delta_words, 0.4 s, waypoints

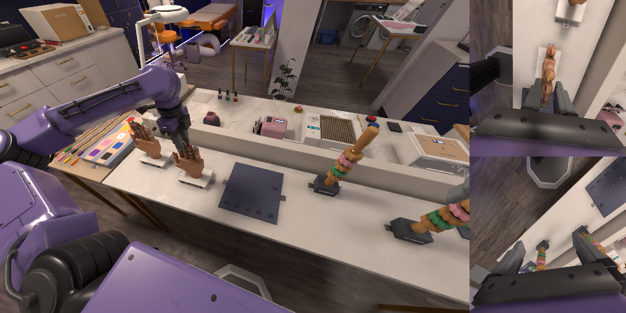R 373 223 75, 0 100 0, -65 0 76, 94. L -182 400 400, 1 100 0, 30 0 96, 27. Base. Camera 618, 0 76 65, 100 0 0

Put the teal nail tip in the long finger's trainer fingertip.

R right 0 tipaway 0 L right 40 up 30 near 20 ccw 1 B500500501
